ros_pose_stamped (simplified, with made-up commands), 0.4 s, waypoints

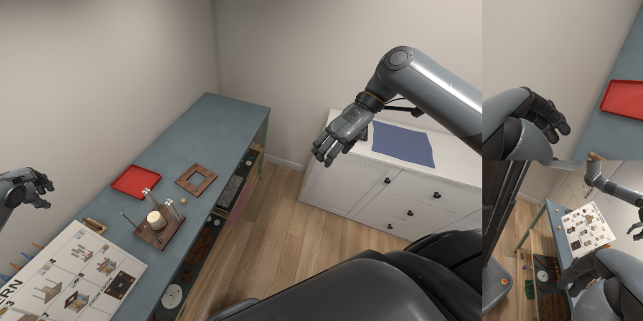R 370 -401 405, -1 0 -100, -17 99 1, 64, tips 17 6 124, 27 87 125, 6 87 125, -16 87 121. L 564 379 338, -1 0 -100, -98 -22 1, 40, tips 17 -19 123, 26 -75 124, 6 -75 124, -15 -75 121. Base. Camera 123 -28 803, 61 -23 -76, -35 -94 0
right_pose: {position: {x: 0.3699, y: -0.4010, z: 0.4046}, orientation: {x: 0.085, y: -0.996, z: -0.003, w: 0.004}}
right_gripper: {position: 0.0638}
right_thumb: {thumb_x: 0.0166, thumb_y: 0.0064, thumb_z: 0.1236}
right_index: {index_x: 0.0272, index_y: 0.0865, index_z: 0.1249}
right_middle: {middle_x: 0.0056, middle_y: 0.0867, middle_z: 0.1248}
right_ring: {ring_x: -0.0161, ring_y: 0.0867, ring_z: 0.1213}
left_pose: {position: {x: 0.5641, y: 0.3791, z: 0.3376}, orientation: {x: 0.780, y: -0.626, z: -0.004, w: 0.001}}
left_gripper: {position: 0.0398}
left_thumb: {thumb_x: 0.0170, thumb_y: -0.0186, thumb_z: 0.1231}
left_index: {index_x: 0.0261, index_y: -0.0746, index_z: 0.1245}
left_middle: {middle_x: 0.0056, middle_y: -0.0752, middle_z: 0.1245}
left_ring: {ring_x: -0.0151, ring_y: -0.0754, ring_z: 0.1214}
base: {forward: 0.0000, left: 0.0000, turn_left: 0.000}

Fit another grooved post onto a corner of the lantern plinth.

right_pose: {position: {x: 0.3697, y: -0.4008, z: 0.4048}, orientation: {x: 0.085, y: -0.996, z: -0.002, w: 0.004}}
right_gripper: {position: 0.0641}
right_thumb: {thumb_x: 0.0168, thumb_y: 0.0058, thumb_z: 0.1236}
right_index: {index_x: 0.0274, index_y: 0.0862, index_z: 0.1249}
right_middle: {middle_x: 0.0056, middle_y: 0.0864, middle_z: 0.1248}
right_ring: {ring_x: -0.0159, ring_y: 0.0864, ring_z: 0.1213}
left_pose: {position: {x: 0.5233, y: 0.4874, z: 0.3506}, orientation: {x: 0.917, y: -0.399, z: -0.003, w: 0.003}}
left_gripper: {position: 0.0400}
left_thumb: {thumb_x: 0.0170, thumb_y: -0.0185, thumb_z: 0.1231}
left_index: {index_x: 0.0264, index_y: -0.0747, index_z: 0.1244}
left_middle: {middle_x: 0.0056, middle_y: -0.0745, middle_z: 0.1244}
left_ring: {ring_x: -0.0152, ring_y: -0.0751, ring_z: 0.1213}
